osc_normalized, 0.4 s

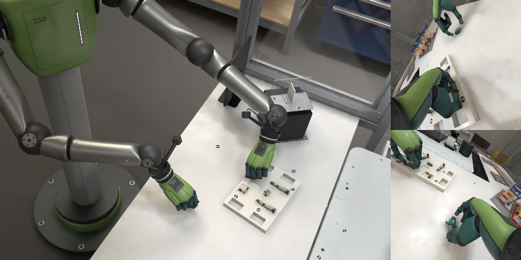R 636 126 27, -5 16 -99, 96 29 0, 31, tips 15 15 124, 15 78 125, 6 43 74, -10 40 66, -21 39 59. L 677 389 16, 18 10 -98, -32 95 4, 0, tips 17 -35 106, 19 -57 108, 6 -43 74, -10 -40 66, -22 -39 60. Camera 1221 -334 1241, -51 41 -76, 57 82 6

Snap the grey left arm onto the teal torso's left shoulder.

[0.008, 0.001, -0.058, 0.000, 0.000, 0.000, 0.36, 0.000, 0.000, 0.000, 0.000, 0.000, 0.000, 0.000, 0.000, 0.000, 0.000, 0.000, 0.000, 0.000, 0.000, 0.000, -0.005, 0.000, -0.004, 0.000, 0.000, 0.000, 1.00, 0.004, -0.015, -0.019, 0.007, 0.006, -0.012, -0.004, 0.001, -0.016, 0.000, 0.000, -0.019, 0.007, 0.000, -0.017]
